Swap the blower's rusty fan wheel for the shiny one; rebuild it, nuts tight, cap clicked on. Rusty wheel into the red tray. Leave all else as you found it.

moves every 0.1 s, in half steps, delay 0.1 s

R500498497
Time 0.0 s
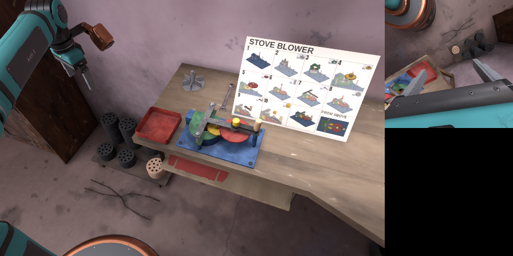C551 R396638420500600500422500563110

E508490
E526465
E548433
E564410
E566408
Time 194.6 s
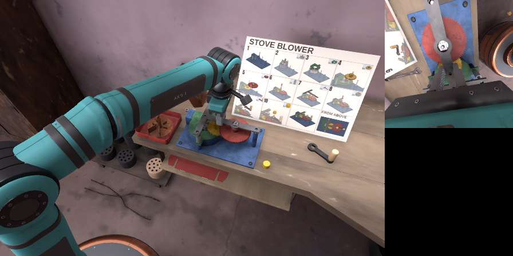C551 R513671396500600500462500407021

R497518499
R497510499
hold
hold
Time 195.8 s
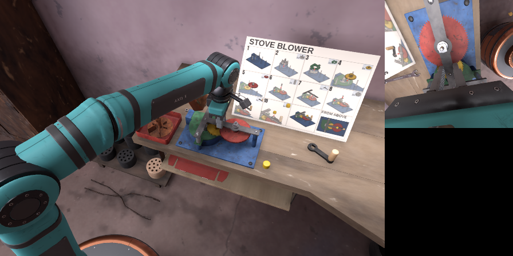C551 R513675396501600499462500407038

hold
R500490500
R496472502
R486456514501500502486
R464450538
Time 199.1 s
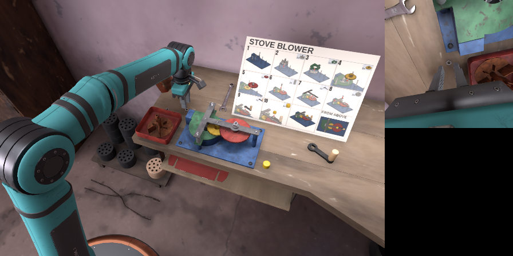C551 R481689434500600500462500407024

R498536496
R499520498
hold
hold
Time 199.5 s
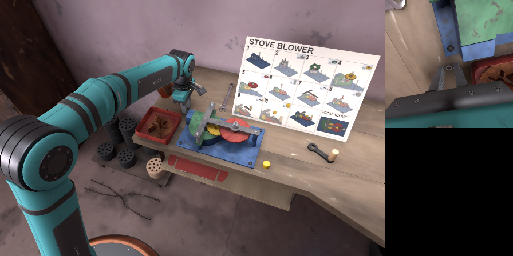C551 R481695434500600500462500407024

R501500497500500500476
hold
hold
R499498498
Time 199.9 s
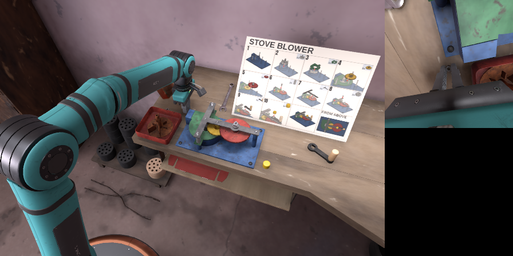C551 R481695434500600500462500407012

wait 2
R500470496
R501440493500498500500
R505404476500492500500
R510386455500488500500
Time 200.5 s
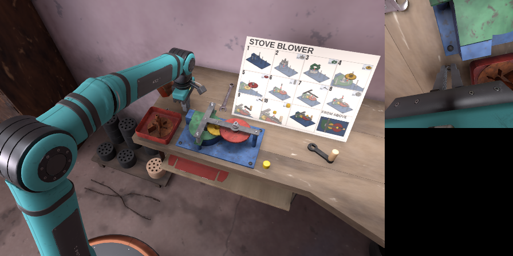C551 R481689433500600500463500407012

R517386429500480500500
R523398406500474500500
R526416387500466500500
R530434374500464500500
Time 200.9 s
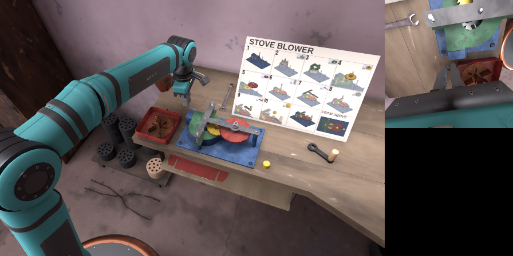C551 R484673421500600501475501403012

R532452366498460500500
R533466361498460500500
R532480362498460500500
R530492369498462498500
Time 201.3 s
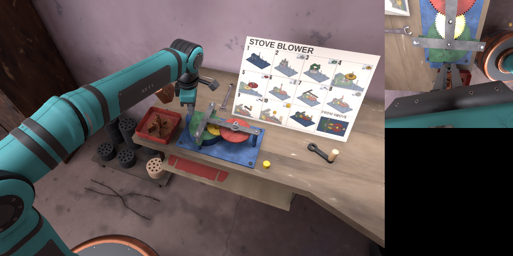C551 R489667401500600501496501400012

R526504389498468498500
R519510416498476498500
R511510447500484500500
hold
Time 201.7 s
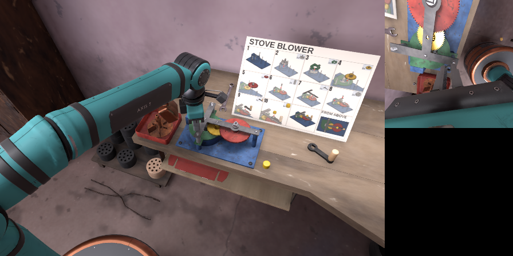C551 R492668386500600500511500401012

R501500488500496500500
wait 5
R498498500
hold
hold
R498506500
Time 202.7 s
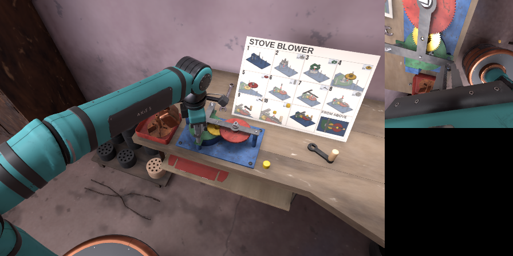C551 R493668385500600500512500401012

R498512500
R498516500
R498514500
R498514500
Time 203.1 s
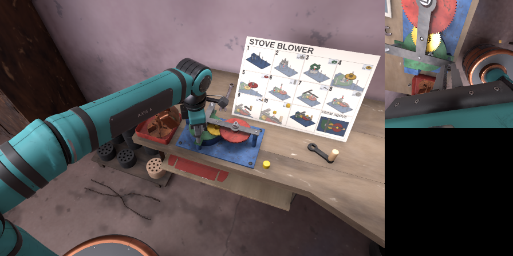C551 R493670385500600500512500401012

R498512498
hold
R498504500
hold
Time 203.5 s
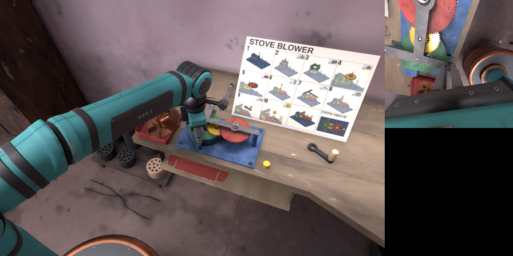C551 R493672385500600500512500401012

hold
R498502500500546500500
R498502500500590500500
R498502500500630500500
R498502500500646500500
R498502500500652500500
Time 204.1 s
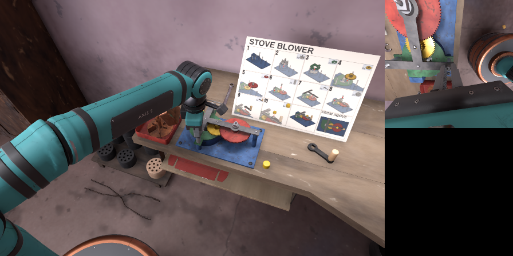C551 R493672385500600500469500405012

R498502501500654500500
R497502500500654500500
R497502500501654499500
R498502499501654498500
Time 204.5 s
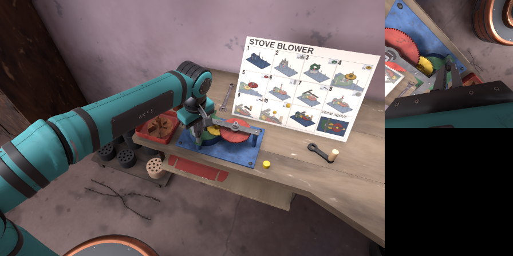C551 R493672385500600500410500456012

R498502499501654498500
R498502500500654500500
R498502500500654500500
R498502499500654500500
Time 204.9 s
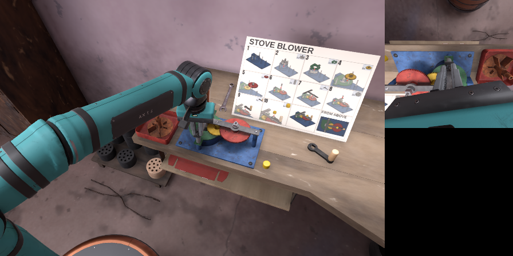C551 R493672385500600500406500535012

R497502499500656500500
R497502500500656500500
R497502500500656500500
R496502500500654500500
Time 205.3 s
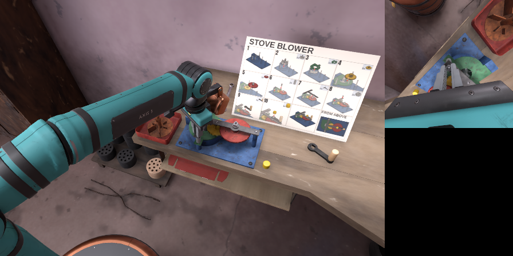C551 R493672385500600500462500592012

R496502499500654500500
R496502500500654500500
R496502500500654500500
R496502501500654500500
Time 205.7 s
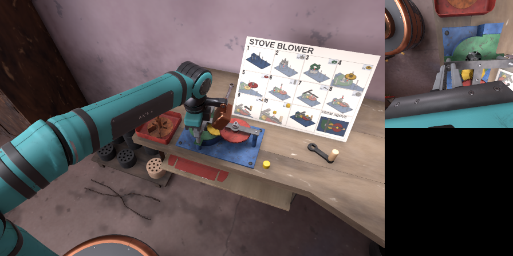C551 R493672385500600500540500591012

R496502500500654500500
R497502500500654500500
R497502500500654500500
R497502501502654501500
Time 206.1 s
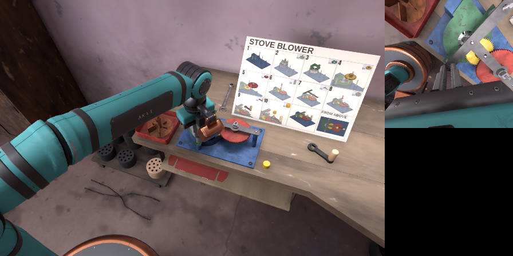C551 R493672385501600500594499534012

R498502501502652500500
R498502502502620502500
R498502500500574502510
R498502501501534502508
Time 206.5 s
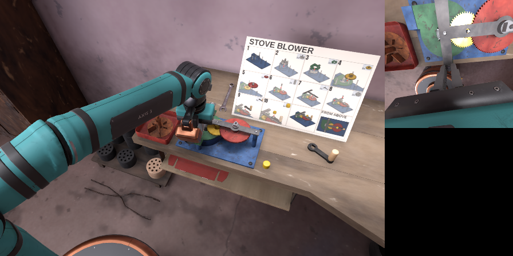C551 R493672385501600500594499467012

R497500499500510500500
R497496499502468499500
R497496499500420500500
R499496498500380500500
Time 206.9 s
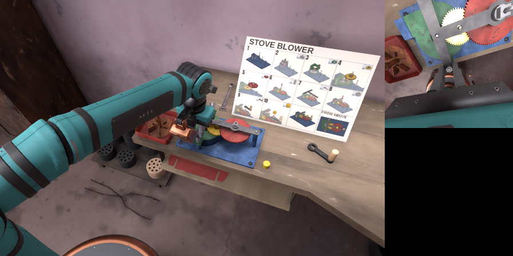C551 R492673385500600500592500460020

R499498498500358500500
R500498498500352500500
R498498498500348500500
R498498500500348500500
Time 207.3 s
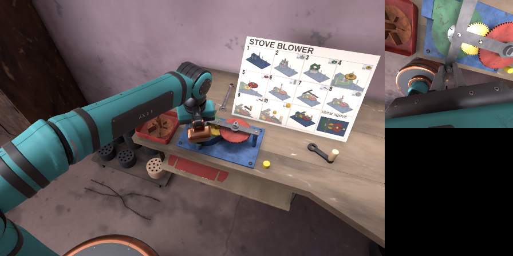C551 R492673385500600500595500531020

R498498499500346500500
R498496499500346500500
R499496499500346500500
R499496498502348499500
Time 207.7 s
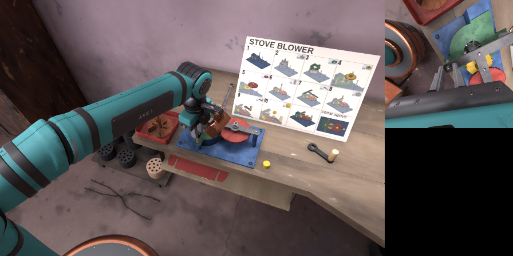C551 R492673385500600499543501590020

R499498498502348499500
R500498498502348500500
R498498498500346500500
R498498499500346500500
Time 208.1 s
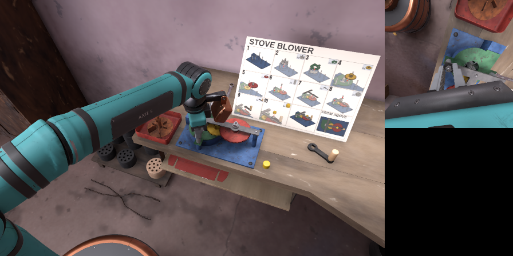C551 R493673385500600500464500593020

R498498499500346500500
R498498499500348500500
R499498498500348500500
R499498498500348500500
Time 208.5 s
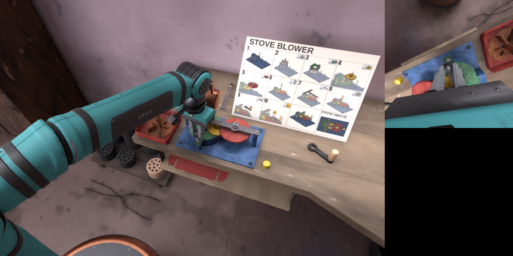C551 R492673385500600500408500538020

R499498498500346500500
R500498498500346502500
R500498498500346502500
R498498499499348502500
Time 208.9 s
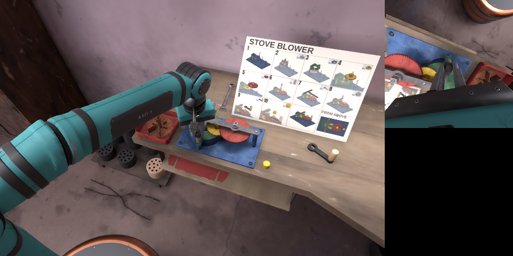C551 R492673385500600500409500459020

R498498499500348500500
R499496499500354500500
R499496498500362500500
R499498498500392500500
